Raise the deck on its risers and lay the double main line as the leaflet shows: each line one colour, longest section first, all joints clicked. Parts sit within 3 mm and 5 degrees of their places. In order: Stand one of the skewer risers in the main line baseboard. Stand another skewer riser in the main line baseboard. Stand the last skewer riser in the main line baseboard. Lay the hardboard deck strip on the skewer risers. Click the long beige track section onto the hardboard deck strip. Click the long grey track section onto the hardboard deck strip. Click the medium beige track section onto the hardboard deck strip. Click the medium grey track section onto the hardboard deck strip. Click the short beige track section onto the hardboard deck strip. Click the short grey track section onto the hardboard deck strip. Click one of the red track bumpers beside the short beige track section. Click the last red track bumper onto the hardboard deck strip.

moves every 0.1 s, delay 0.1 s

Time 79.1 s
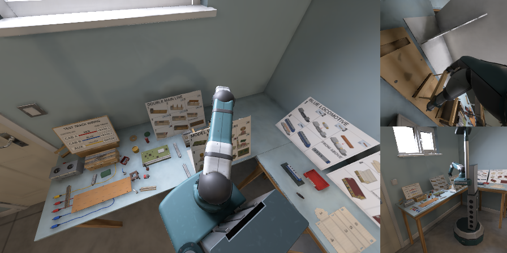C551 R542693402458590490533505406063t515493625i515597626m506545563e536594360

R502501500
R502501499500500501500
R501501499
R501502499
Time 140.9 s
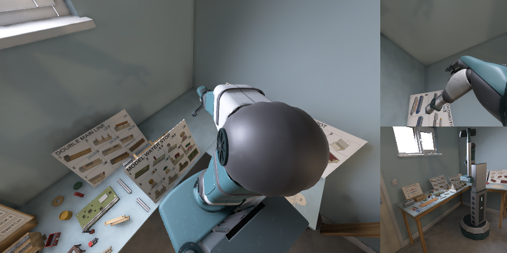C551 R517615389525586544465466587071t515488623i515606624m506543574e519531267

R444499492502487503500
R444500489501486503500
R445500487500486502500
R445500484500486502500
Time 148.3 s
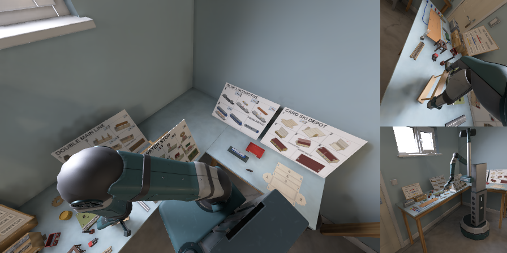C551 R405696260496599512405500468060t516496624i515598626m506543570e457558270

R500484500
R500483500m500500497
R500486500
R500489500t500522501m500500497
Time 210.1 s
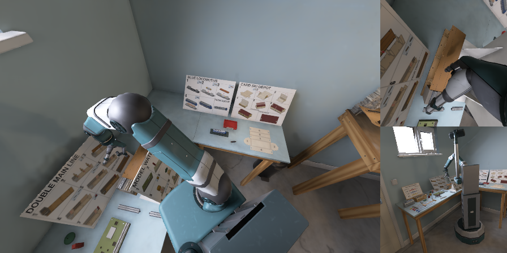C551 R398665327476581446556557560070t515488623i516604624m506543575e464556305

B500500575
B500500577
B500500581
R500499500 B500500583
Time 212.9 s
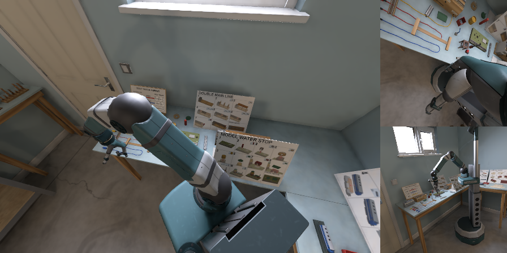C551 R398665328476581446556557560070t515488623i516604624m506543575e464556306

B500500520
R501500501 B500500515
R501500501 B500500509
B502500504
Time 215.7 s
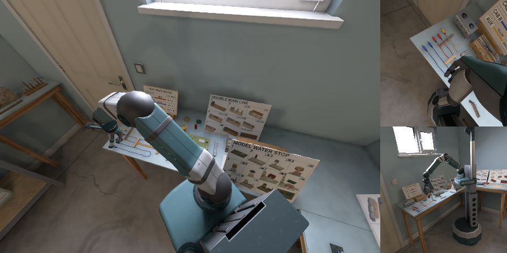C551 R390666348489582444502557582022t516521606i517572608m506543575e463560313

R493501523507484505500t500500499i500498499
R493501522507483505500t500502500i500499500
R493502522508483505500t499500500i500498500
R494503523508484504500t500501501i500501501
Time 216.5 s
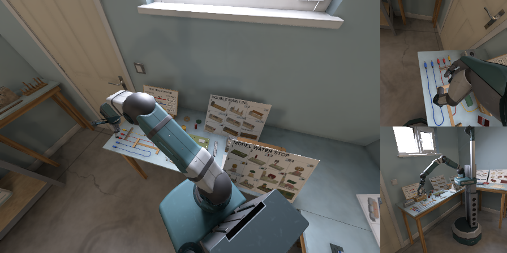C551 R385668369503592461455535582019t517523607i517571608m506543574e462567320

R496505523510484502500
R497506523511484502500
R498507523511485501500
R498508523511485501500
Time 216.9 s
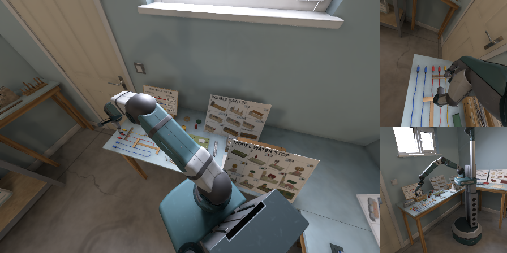C551 R384671379507597478435522573019t517523607i517571607m506543574e462570324

R498508523512485501500
R499511523512486500500
R499513524512486500500
R499516524513486499500
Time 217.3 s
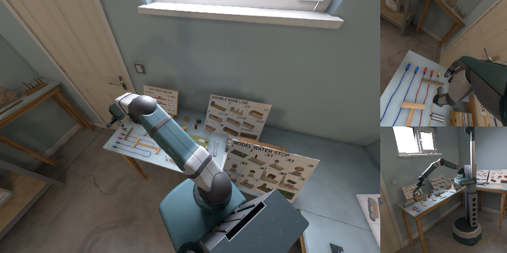C551 R383675390510599496421510560019t517523607i517571607m506543574e461575327

R500520523513486499500
R501524523513487499500
R502529520512489499500
R501532517510491499500
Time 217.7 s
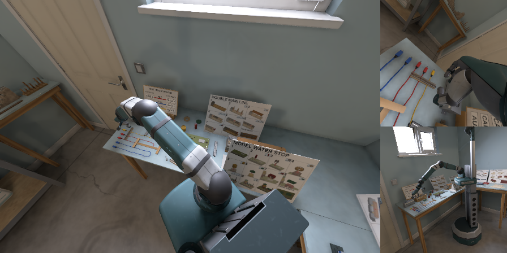C551 R383684400511598517411503545019t517523607i517571607m506543574e460582332

R501531511507494499500
R500528507504496499500
R501522503502498500500
R501515501
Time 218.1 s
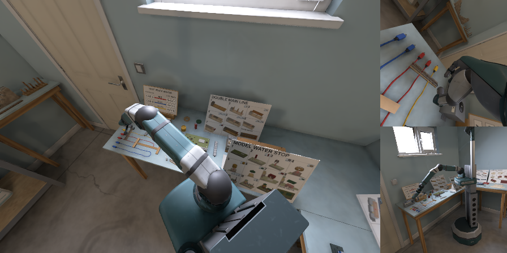C551 R383697405511596526407501537019t517523607i517571607m506543574e459593335

R500508500
R500502500
hold
hold
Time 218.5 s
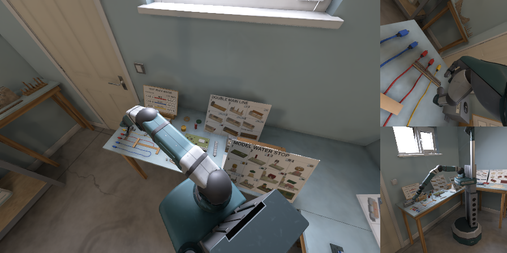C551 R383700405511596527407500537019t517523607i517571607m506543574e458596335

R494504499500499500500
R487508498500498500500
R484514497500498500500
R484518496500498500500
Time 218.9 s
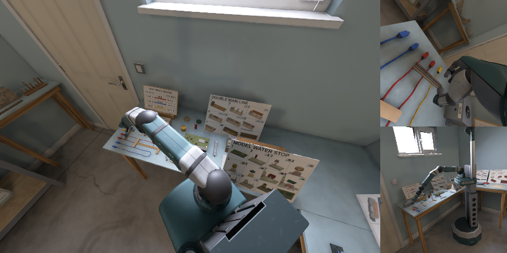C551 R380702405511596527406500535019t517523607i517571607m506543574e457599335

R489522497
R494524499501499501500
R498521499
R499516499
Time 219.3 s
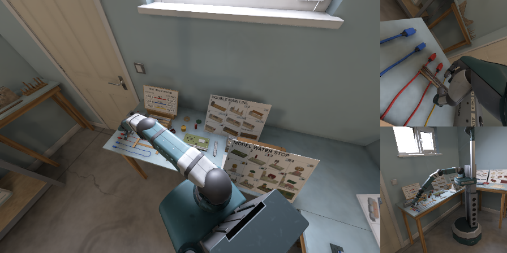C551 R376712404510596528406500534019t517523607i517571607m506543574e455611335

R499509500500500500500
R500505500
R500502500
hold
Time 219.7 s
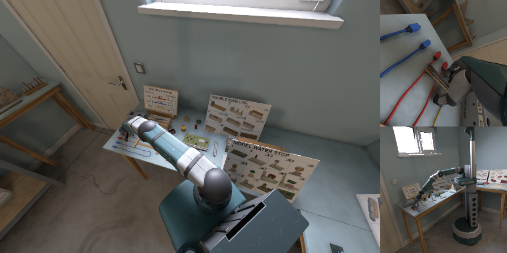C551 R376715404510596528406500534019t517523607i517571607m506543574e454614335

hold
R501501500t501505500i501496501
R501500500
Ri501495501
Ri500495500
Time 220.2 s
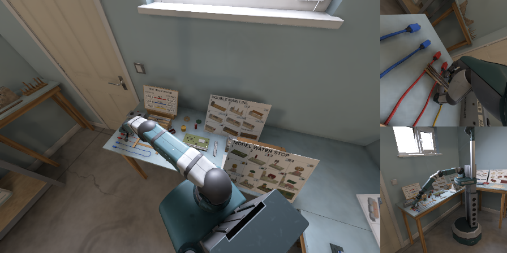C551 R376715404510596528406500534013t517527607i518568608m506543574e454614335

Rt500501500i500495500
Rt499497500i500495500
Ri500495500
Ri501495500
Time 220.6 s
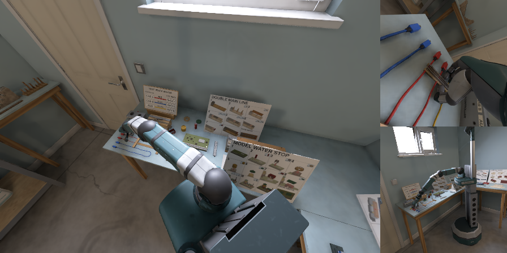C551 R376715404510596528406500534011t517527607i518562608m506543574e454614335

Ri501495500
Ri500495501
Rt501502499i500499500
R500501500t501505498i500499498m500500499
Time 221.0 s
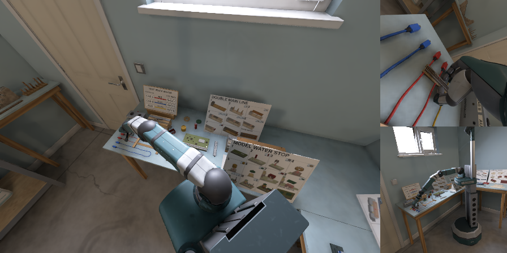C551 R376714404510596528406500534011t517524607i518558608m506543574e454614335

Rt501506498i501497497m500500497
hold
Rt500503499m500500497
R500499501m500500497
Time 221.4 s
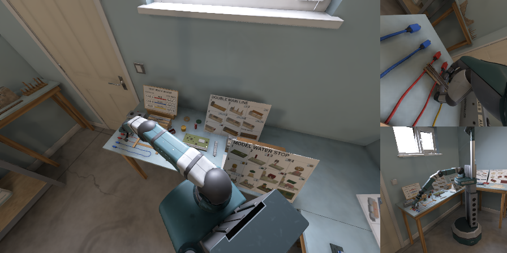C551 R376714404510596528406500534009t518528607i518561608m506543571e454614335

R500496501m500500497
R500492500t499501498m500500497
R500488500t499500499i501496498m500500497
R500483500t499499499i500496498m500501498
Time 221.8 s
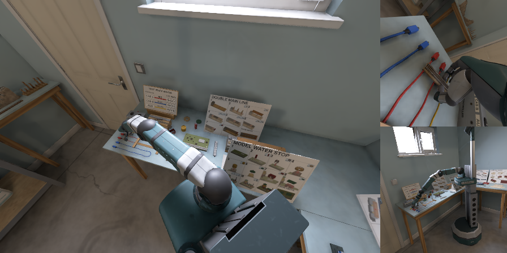C551 R376712404510596528406500534009t518528607i518561608m506543567e454612335

R500477501
R502467501m500501501
R504458501499501500500
R508452503498503500500m500500501
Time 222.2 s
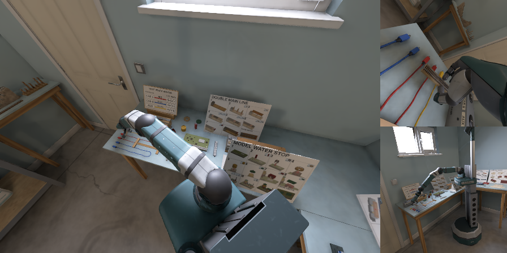C551 R376701404510596528406500534010t517526607i518559608m506544566e455603334

R514449506496505500500
R521450510495508500500t499502499
R527453512494511500500
R533458514492513501500
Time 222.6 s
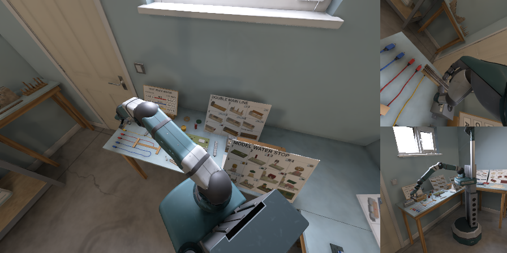C551 R383680406511597522409501542010t517526607i518560608m506544567e460586334

R538463515492515501500
R541469516491516501500t500502499i501496498m500500499
R542473516491517501500m500500498
R542477515491517501500t500503499i501495498m500500497
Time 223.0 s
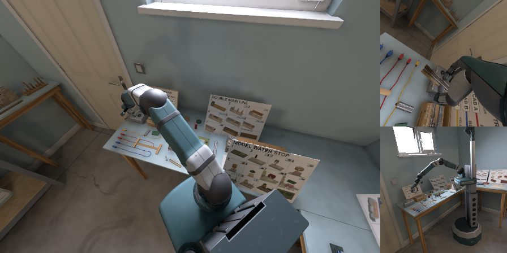C551 R401664412512599505423506564010t517527607i518560608m506544566e471571334

R542479514491517501500t500504498i501495497
R542482513491517501500m500501498
R541484513492517501500
R541486512492517501500t499501498i501496498
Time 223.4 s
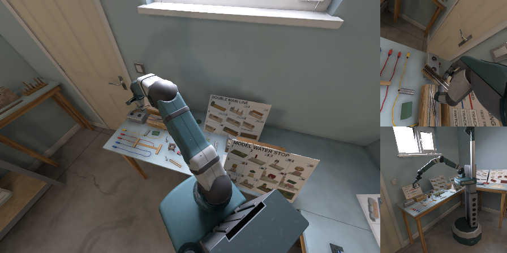C551 R416656416510599492439513578009t518528607i518560608m506545563e478565335

R540487510492517501500t499500498
R541489509492517501500t499499499m500499501
R541490508493517501500m500499502
R540490507493517501500i500497499m500499503
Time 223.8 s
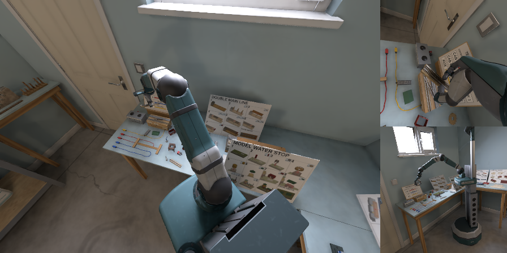C551 R435651420503597477463522590010t517526607i519559607m506544564e488560336

R539490507493518501500t499501499m500500503
R539492506493518501500
R539493505493518501500
R539493503494518501500m500500501
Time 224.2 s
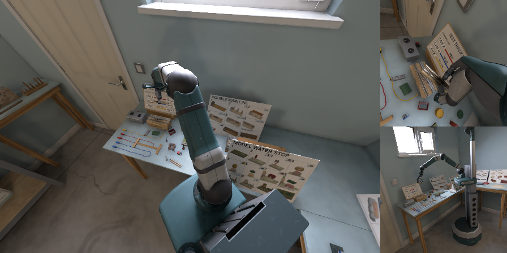C551 R449647421495595469484530594010t517526607i518559608m506544567e493557336

R539494502494517501500
R538494501494517501500
R537495501493518501500
R537495500494518501500
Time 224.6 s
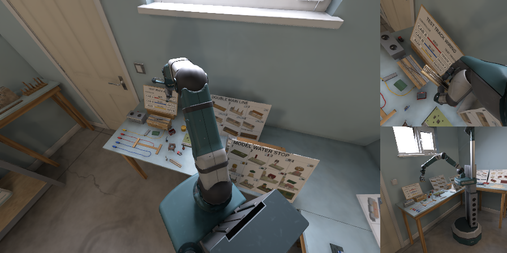C551 R466644422482591463511540591010t517526607i518559608m506544567e501554335

R537495500494518501500
R537496498494518501500
R536497497494518501500
R535497497494518501500
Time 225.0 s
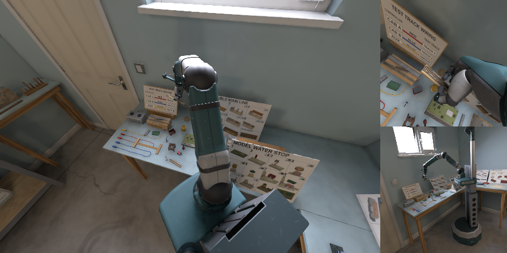C551 R481642421470587462534548581010t517526607i518559608m506544567e507552334

R535496496494518501500
R535497495494518501500
R534498494494518500500
R533498494494518500500
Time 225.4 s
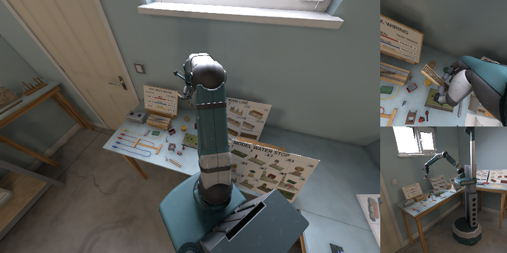C551 R493641419460584464551554567010t517526607i518559608m506544567e512550334

R530498494495516500500
R519499496497510500500
hold
R500500500
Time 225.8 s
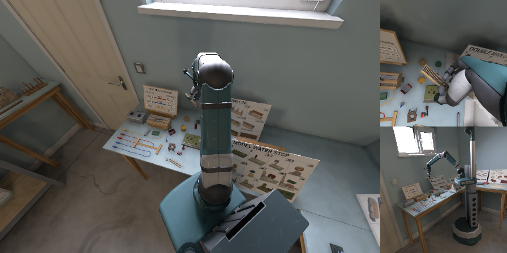C551 R503640417453582467562557553010t517526607i518559608m506544567e516549333

hold
R503500499500501500500
R514499496498507500500
R525499493496514500500
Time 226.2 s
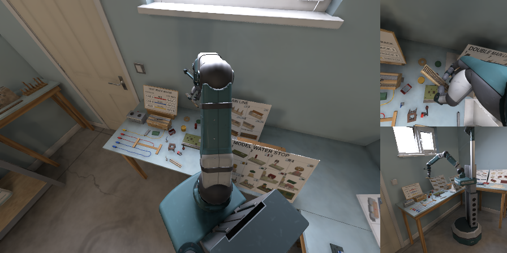C551 R506640416451581468564558550010t517526607i518559608m506544567e517549333

R531499491495518500500
R531499491494519500500
R530499490494518500500
R529500490494518500500
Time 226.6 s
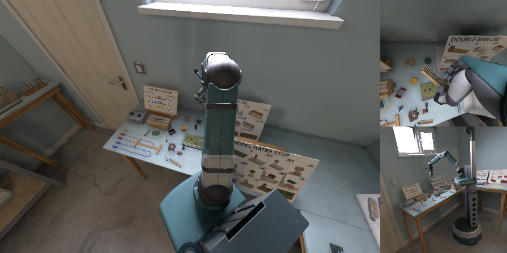C551 R518640412444579476575561526010t517526607i518559608m506544567e522548331

R529500489494518500500
R528500488494518500500
R527500488495518499500
R526500488495518499500
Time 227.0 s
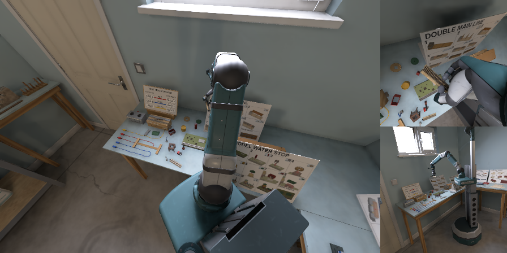C551 R530640408439578486578562500010t517526607i518559608m506544567e527548330

R526501487494518499500
R526501486494518499500
R525501486494518499500
R524501486494518499500
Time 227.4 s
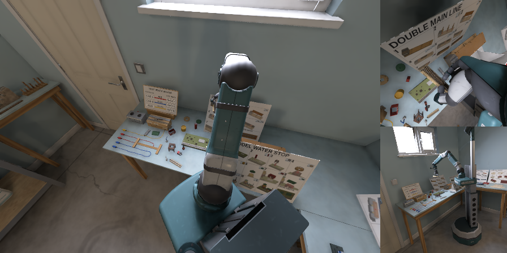C551 R540640403437578495576560477010t517526607i518559608m506544567e530547329

R524502486493518499500
R523503486493517499500
R523503485494517499500
R522503484494518498500
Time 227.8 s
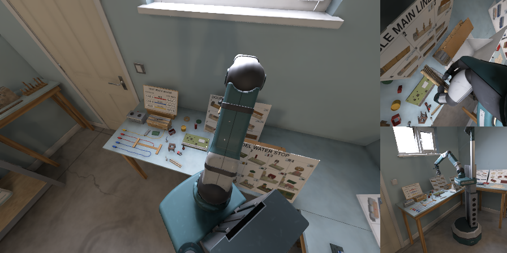C551 R551641397438578504568556452010t517526607i518559608m506544567e535548328

R521503485493518498500
R521504485493517498500
R521505485493517498500
R521505484493518498500
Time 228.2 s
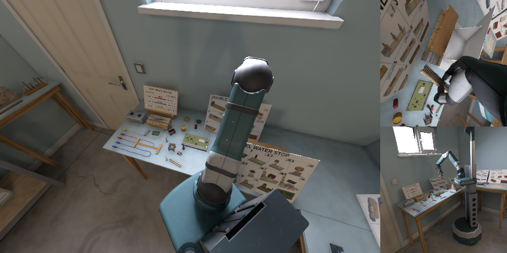C551 R561643390442581513553549431010t517526607i518559608m506544567e540548327

R520505484492518498500
R519505484492517498500
R519506484492517498500
R519507483492517498500
